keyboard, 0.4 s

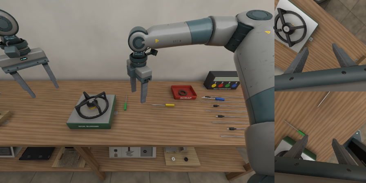R 6 374 415, 0 100 0, 51 0 -86, 80. L -410 319 386, 0 100 -1, -71 0 -71, 80. Base. Head -15 40. Camera 544, 0 65 76, 100 0 0

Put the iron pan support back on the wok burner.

esc
